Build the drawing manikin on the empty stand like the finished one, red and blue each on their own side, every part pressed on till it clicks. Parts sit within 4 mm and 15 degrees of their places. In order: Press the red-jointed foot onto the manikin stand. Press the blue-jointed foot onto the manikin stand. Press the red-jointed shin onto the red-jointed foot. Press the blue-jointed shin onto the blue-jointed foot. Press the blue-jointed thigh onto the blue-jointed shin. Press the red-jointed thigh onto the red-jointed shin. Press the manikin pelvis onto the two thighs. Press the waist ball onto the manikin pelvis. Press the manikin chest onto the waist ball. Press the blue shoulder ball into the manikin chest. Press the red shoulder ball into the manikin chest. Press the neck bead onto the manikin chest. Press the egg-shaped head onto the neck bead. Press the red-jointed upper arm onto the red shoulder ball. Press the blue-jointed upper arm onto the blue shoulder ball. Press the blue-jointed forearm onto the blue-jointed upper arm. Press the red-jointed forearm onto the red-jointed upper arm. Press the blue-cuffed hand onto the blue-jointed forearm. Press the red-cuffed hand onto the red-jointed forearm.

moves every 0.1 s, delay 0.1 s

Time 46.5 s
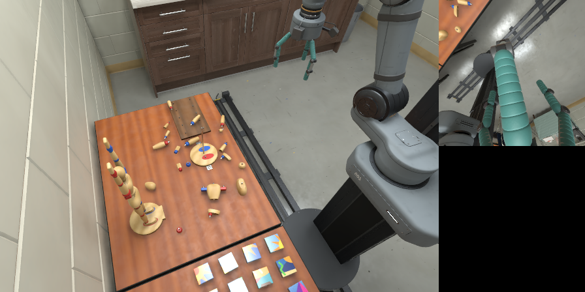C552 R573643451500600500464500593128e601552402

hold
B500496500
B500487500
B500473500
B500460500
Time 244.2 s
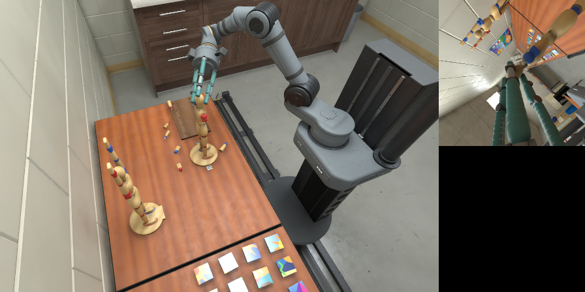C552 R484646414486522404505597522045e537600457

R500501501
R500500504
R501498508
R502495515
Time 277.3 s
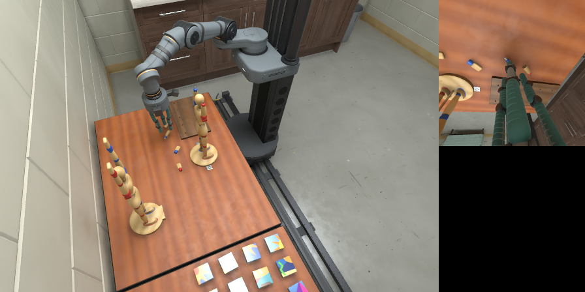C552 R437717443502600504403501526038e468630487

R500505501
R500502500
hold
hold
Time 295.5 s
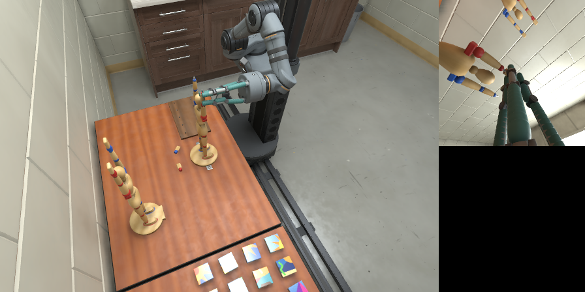C552 R488637403407493464536493407021e540604472

hold
hold
R500502500
R500504500
R500506500
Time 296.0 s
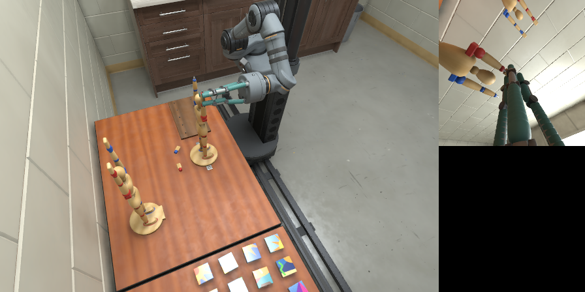C552 R488637403407493464536493407021e540604471

R500506500501500499500
R499506500
R499509500502500498500
R498511501
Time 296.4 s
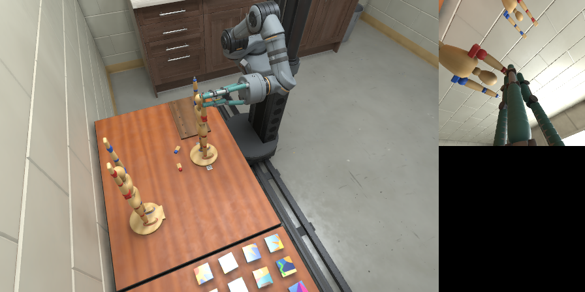C552 R488638403407493463537493407021e540605471

R498511501502501497500
R498512501
hold
hold
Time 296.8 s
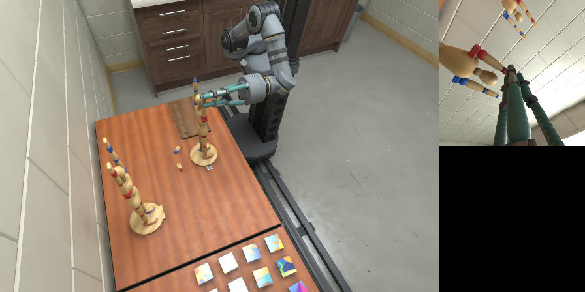C552 R488638403407493463537493408021e540605471

hold
R497507501502501498500
R497503501501501498500
R498501501500501499500
R499499501
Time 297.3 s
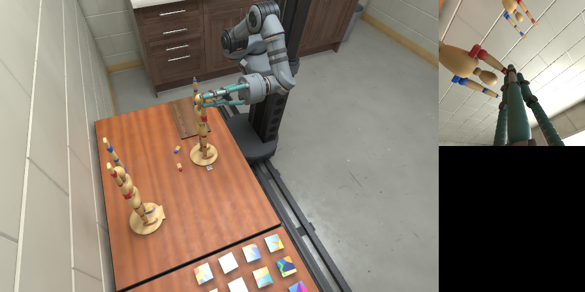C552 R488638403407494463537493407021e540605471

R499499500
hold
hold
R500499500499500501517
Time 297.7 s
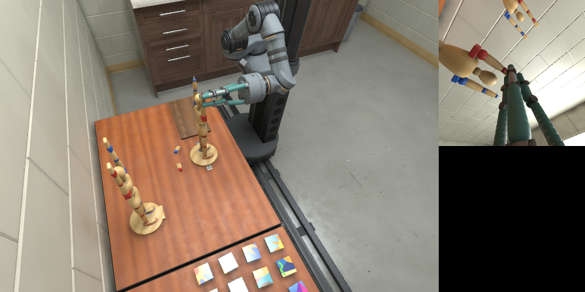C552 R488638403407494464537493407021e540604471

hold
hold
hold
R500501500
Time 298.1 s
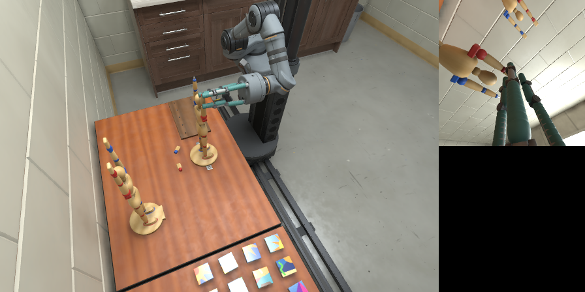C552 R488638403407493464537493407038e540604471

hold
hold
R503500501
R506500503
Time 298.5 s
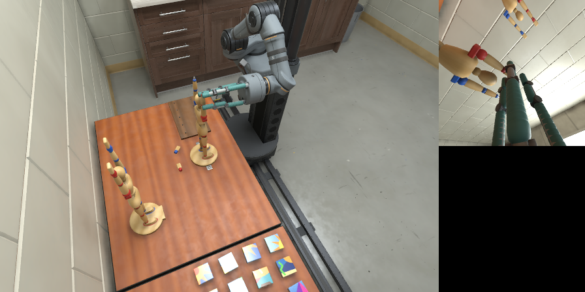C552 R488638403407493464537493407038e540605471

R512499506501500500500
R517497509501501499500
R515490517502503498500
R508481526503505497500
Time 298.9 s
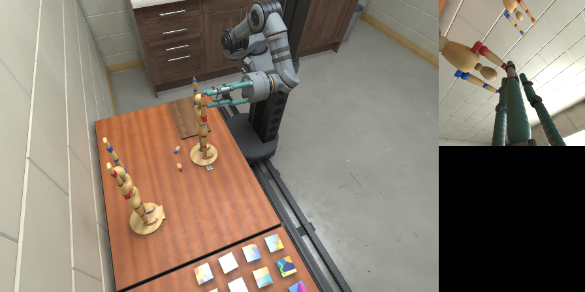C552 R494637406407494464536494407038e544602474

R496474537505509495500
R487470544507512494500
R481470548508513492500
R478472550509515490500
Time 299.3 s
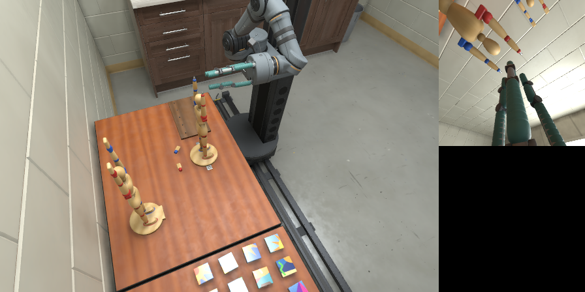C552 R491625422403505477523500403038e539591486

R476476553509516488500
R476482555510517486500e479488525
R477489556510518483500e480491521
R478497556510519480500e482493517
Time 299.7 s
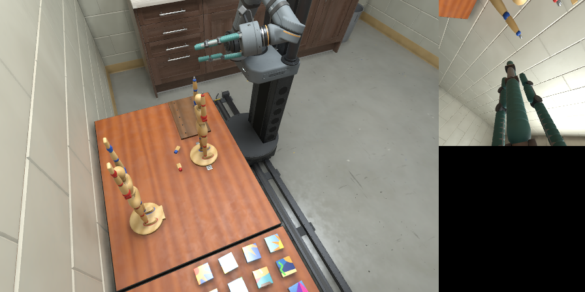C552 R482616445403526501502511401038e530584499

R481509552509519477500
R484520544507519475500
R485533531504517473500
R487544518501515473500
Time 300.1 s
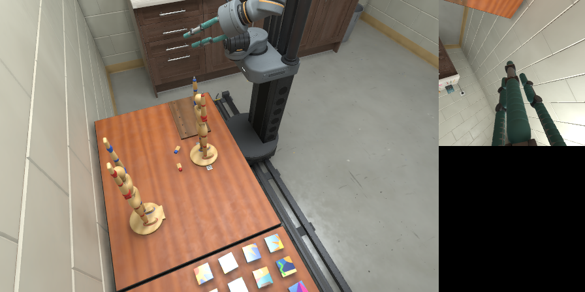C552 R475621466423556530482525405038e522584502

R489552504498513474500
R491556492496511476500
R491557483494508479500
R491556477492506482500
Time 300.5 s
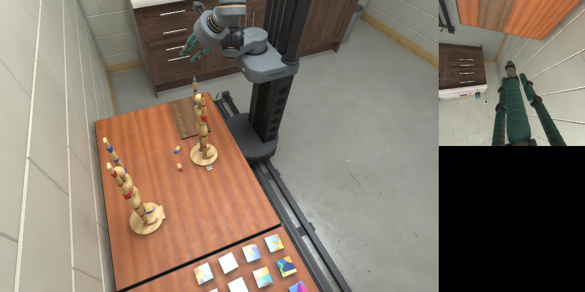C552 R470644467456580540475531408038e510588495

R490554472491505484500
R489552469490504486500
R488552466490503488500e472525485
R488550466490503490500
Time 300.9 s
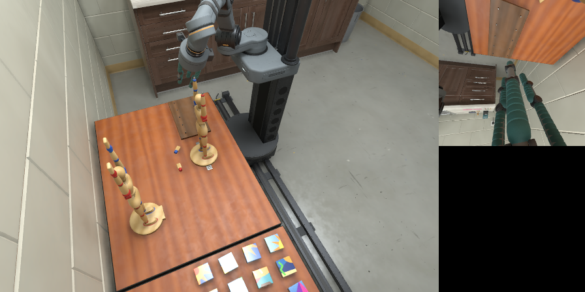C552 R466668455479592532474527407038e498598486

R487550465489502491500
R486549463489502492500
R485548462490502493500
R484548461490502494500
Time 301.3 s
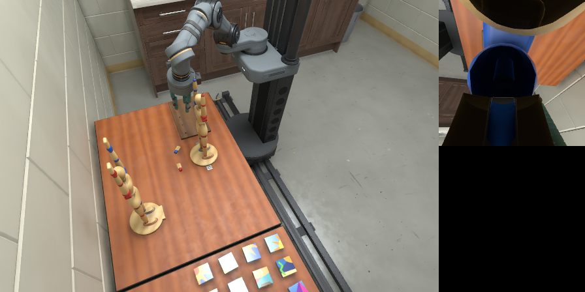C552 R460689441493598521473518405038e487611477

R485548462490502495500
R486546465491501495500
R488542472493501497500
R492537480495500498500
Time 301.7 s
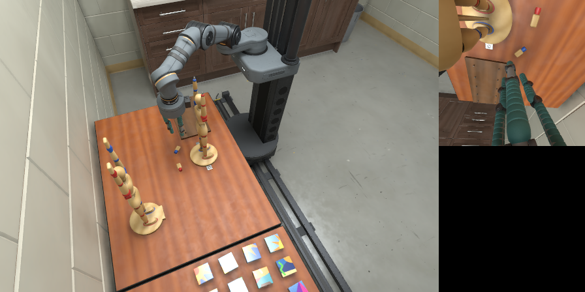C552 R453709426502600509471510405038e480628469

R497526489496500500500
R499515495
R500506498
hold
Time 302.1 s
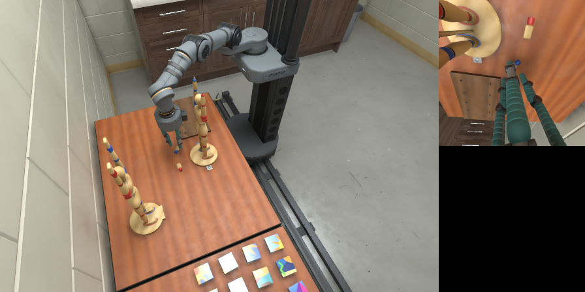C552 R452719422503600505470506405038e479633468

R500501500
hold
hold
hold
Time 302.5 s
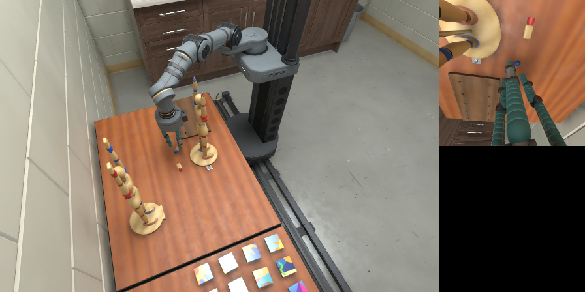C552 R452719422503600505471506405038e479633468

R500505500501500500506
R501511501501501500500
R501517501e498513499
R500519502
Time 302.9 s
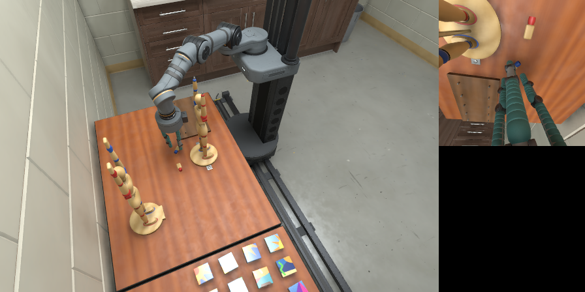C552 R452722422503600506470507405044e479636468

R500515501
R500508500
R500503500
R500501500
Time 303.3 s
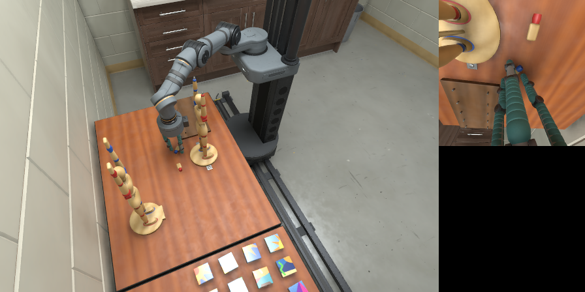C552 R452728423503600506470507405044e478638468

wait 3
R500500500
hold
hold
R500500500501500500460
R500500500501500500460
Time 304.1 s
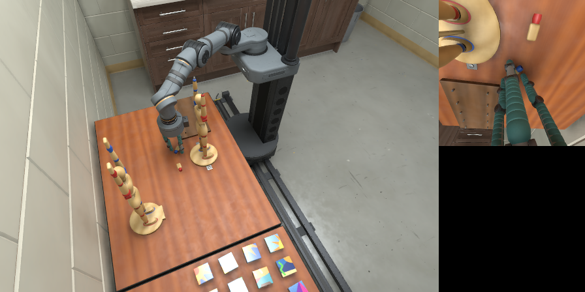C552 R452728423503600506470507405043e478639468

R500500500500500500460
R499500501500501500462
hold
R500500500500500500500
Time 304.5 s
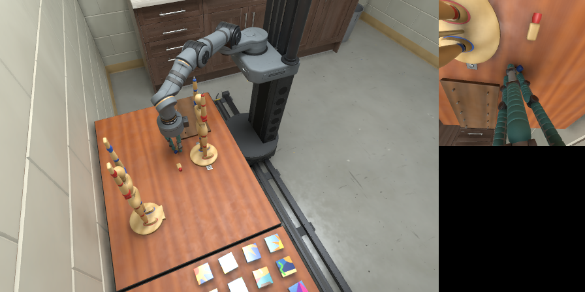C552 R452728423503600507469507405023e478639467

hold
hold
R500499500
R500497500
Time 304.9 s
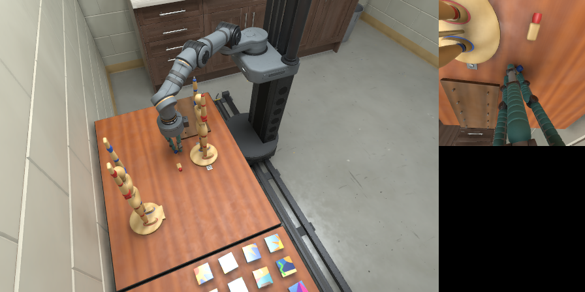C552 R452727423503600506469507405023e478638468

R500491500
R500484500
R500474500499500501500
R501464501497500502500
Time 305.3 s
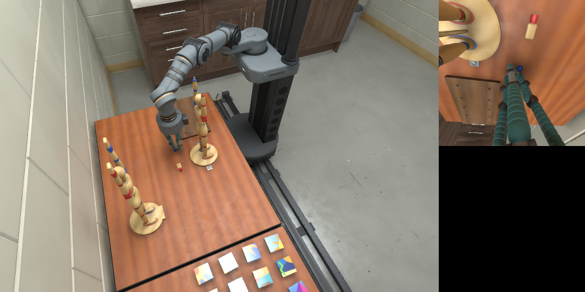C552 R452721423502600506469506405023e479634469

R502454504495500503500
R503446505493500504500
R503442506491500505500
R503441506491500505500
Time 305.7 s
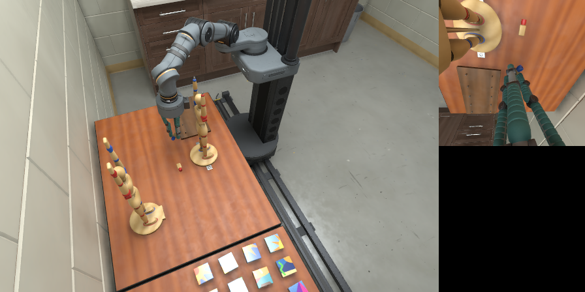C552 R453698424495600495469493405022e483616480

R503441506490499505500
R503440505490499506500e512470535
R503440506490500506500
R503440506490500505500
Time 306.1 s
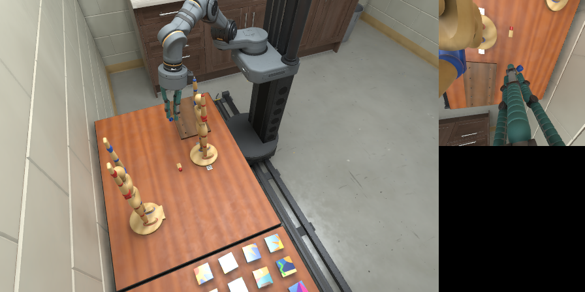C552 R454672427486597479472476407022e488602496

R503441506490500505500
R503441505490500505500
R503440505489500505500
R503440505489500505500
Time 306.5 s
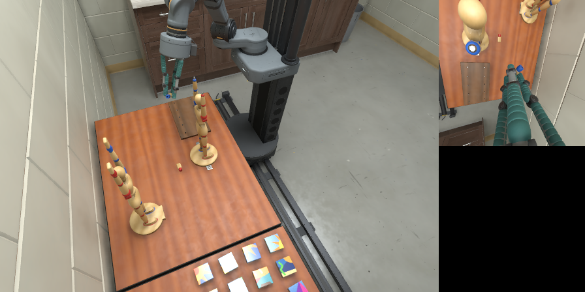C552 R456646429478591464474459412022e494592509

R503442506489500505500
R502446505490500505500
R502456504492500504500
R501470502495500502500
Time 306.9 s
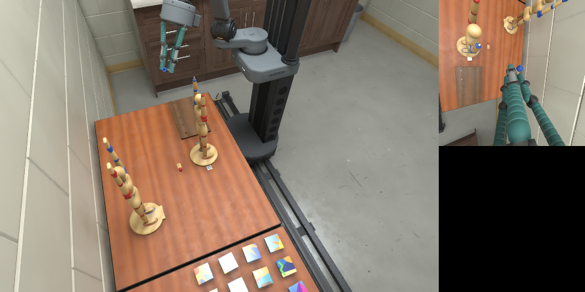C552 R457623432472583451478445419022e498587517

R500484500497500501500
R500494499
hold
hold
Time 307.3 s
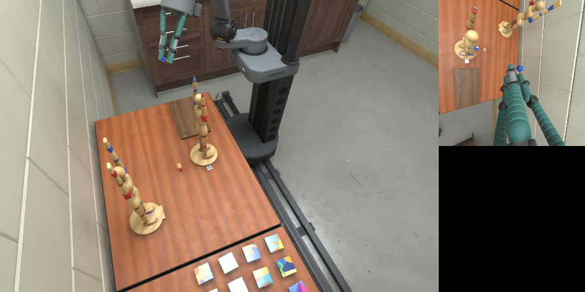C552 R457619432471581449478443421022e498586517

R500501500
B500501500
B500505500
B500510500
B500516500
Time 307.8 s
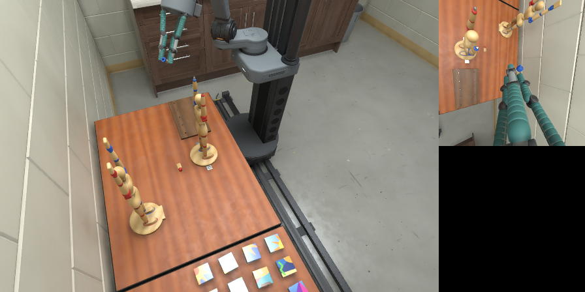C552 R457619431471581449478443421022e499586516

B500522500
B500527500
B500531500
B500536501
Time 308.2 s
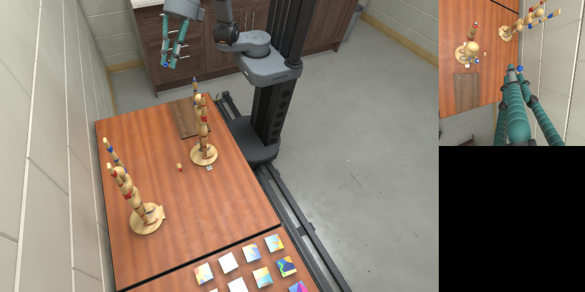C552 R461619421471581449478443421022e503586505

B500541501
B500546500
B500550500
B500554500
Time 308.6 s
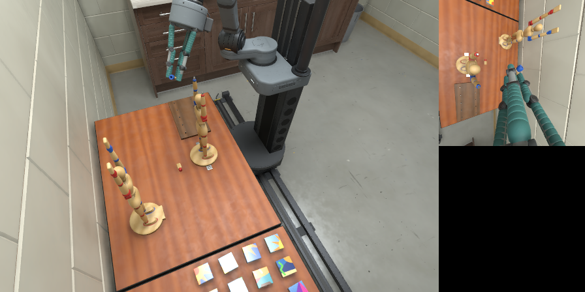C552 R468619404471581449478443421022e510586487

B500557501
B500560501
B500563501
B500566500
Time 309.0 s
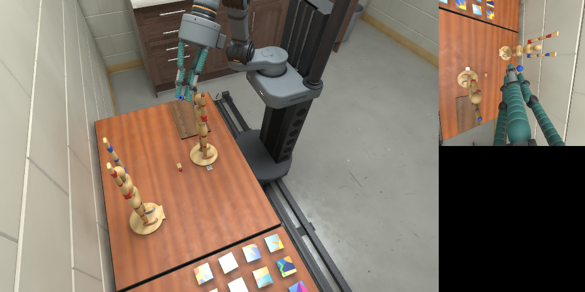C552 R477619380471581449478443421022e519586463

B500569500
B500571500
B500573501
B500574501
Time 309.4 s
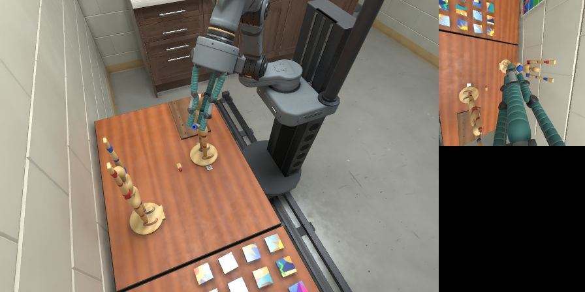C552 R488619352472581449478443421022e530586434

B500575501
B500575500
B501575500
B501574501
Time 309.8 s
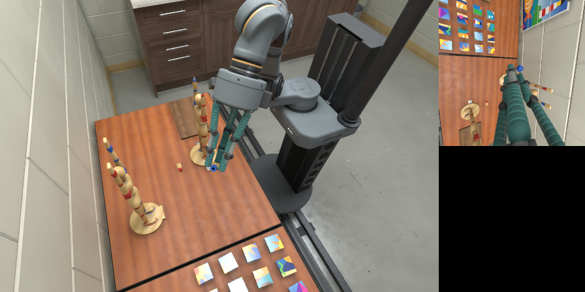C552 R500619322472581449479443421022e542586404

B500574501
B500573501
B500572500
B500569500
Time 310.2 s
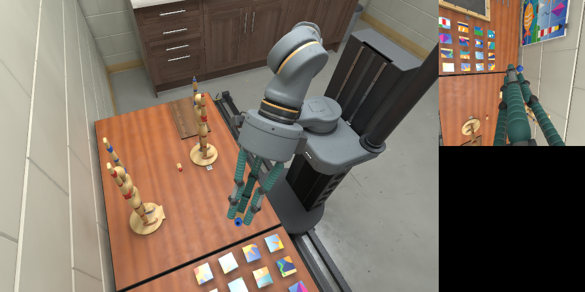C552 R512619291472581449479443421022e553586374

B501567501
B501564501
B500561500
B500558500
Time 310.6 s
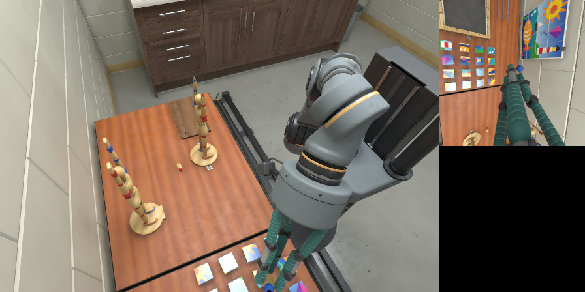C552 R522619264472581449479443421022e564586348

B500555501
B500551501
B501546500
B501541500
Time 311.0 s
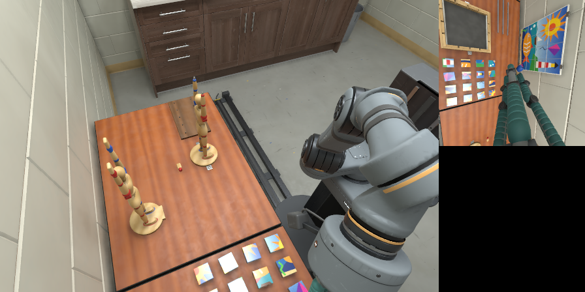C552 R531619243472581449479443421022e572586327

B500537500
B500532500
B500527500
B500522501
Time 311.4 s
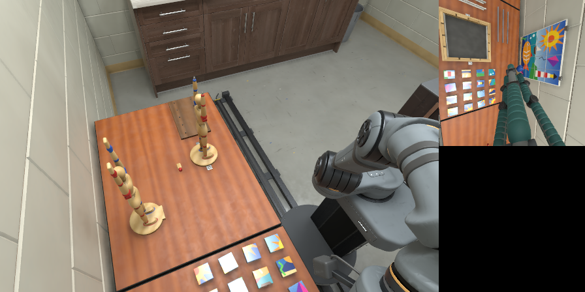C552 R536619228472581449479443421022e577586314

B500517501
B500512500
B501506500
hold
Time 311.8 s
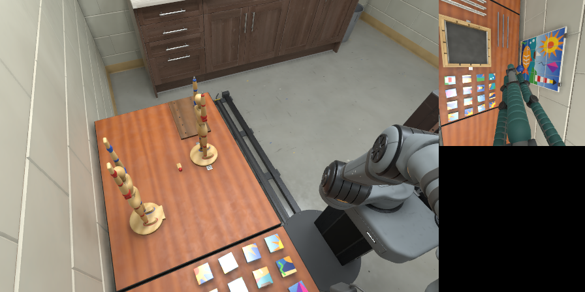C552 R539619222472581449479443421022e579586308

hold
hold
hold
hold
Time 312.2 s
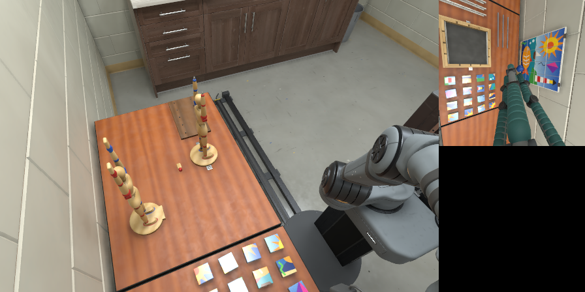C552 R539619222472581449479443421022e579586309

hold
hold
R498500508500503497500
R496501519501507493500
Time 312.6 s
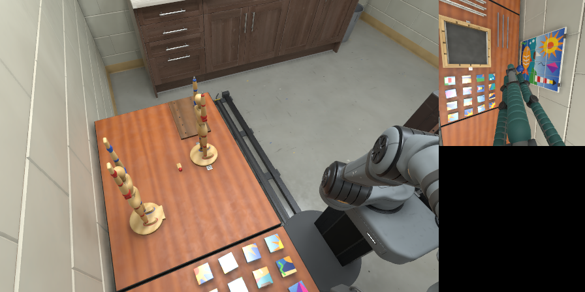C552 R539619222472581449479443421022e579586309

R491501535501512487500
R488502549501516482500
R487502558501520479500
R486502561501522477500
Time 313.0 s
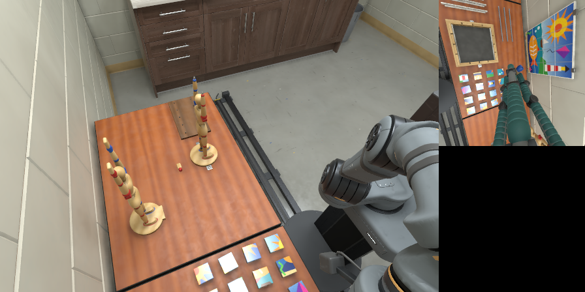C552 R535620239480587454452450428022e576585318

R486503561500523477500
R486503561498523477500
R486502562497524477500
R486501561496524477500
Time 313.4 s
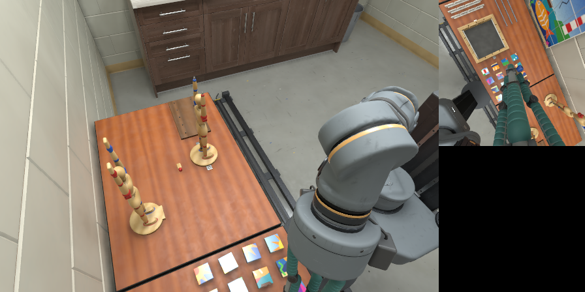C552 R529621265495589456417471452022e572584332

R486502561494525477500
R486502560493525477500
R486501561492525478500
R486501560491525479500
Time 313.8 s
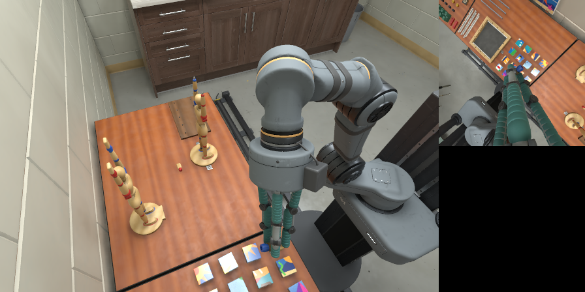C552 R524621292506584446401500488022e570584349

R486501559490525480500
R485501559489525480500
R485501559487525481500
R485501559486525482500
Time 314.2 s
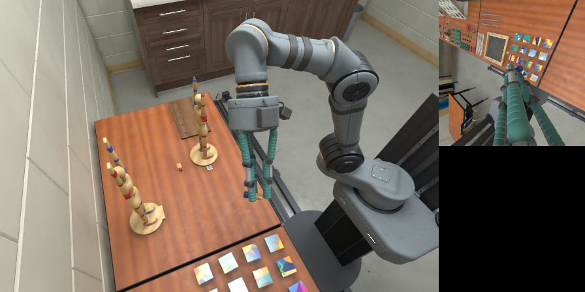C552 R518621318506571430408530523022e570586366

R485500559485526484500
R484500558484526485500
R484500558484525486500
R483500559483525486500
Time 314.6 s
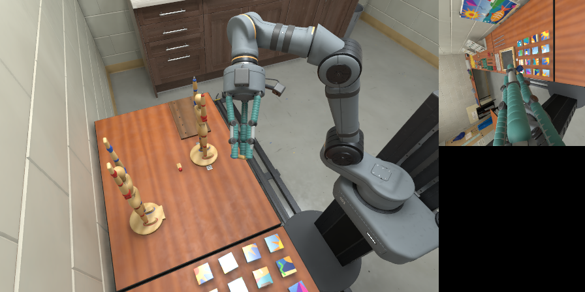C552 R512621343491552415432559543022e571588382

R483500559481526487500
R483500560481526489500
R483499560481526491500
R483500560480527492500
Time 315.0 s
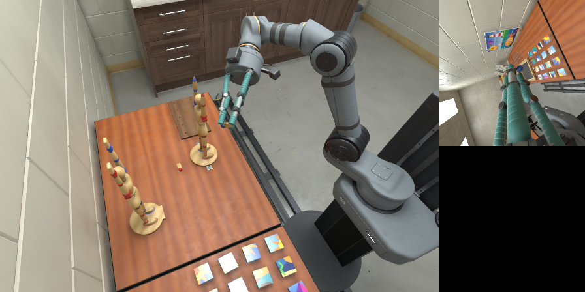C552 R505621369465531412461581543022e574592396

R482500560479527493500
R482499561479527495500
R481500560479527497500
R481500560478527498500
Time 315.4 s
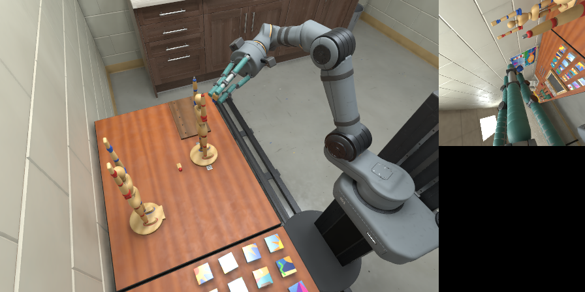C552 R498621396434508426483595525022e578595405

R481500558479526499500
R480501554481524500500
R479502540485520501500
R478503523490514501500
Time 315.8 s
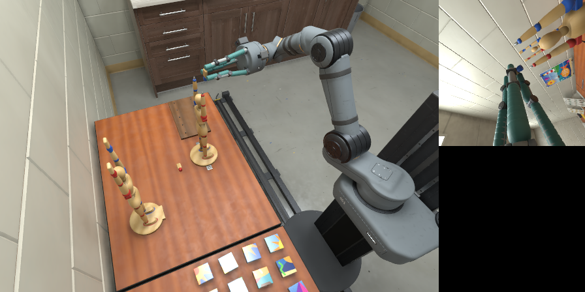C552 R490621421412490454488599500022e577598409

R481503507495508500500
R486502498
R492501495
R496500497
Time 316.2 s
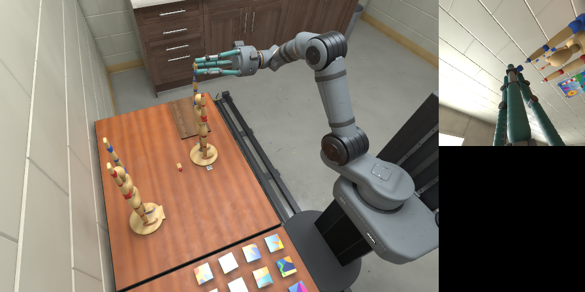C552 R484622424408486464487599494022e574599408

R498500498
hold
hold
hold
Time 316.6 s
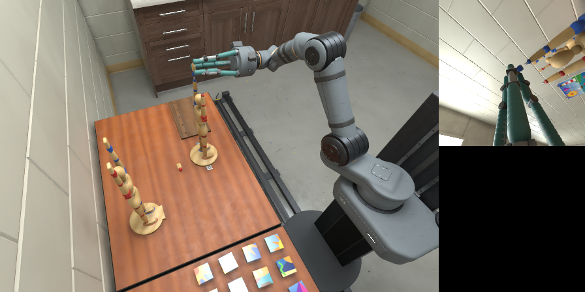C552 R483622424408486464487599495022e574599407

hold
R500502500
R499503500501500499500
R499504500
R500504500
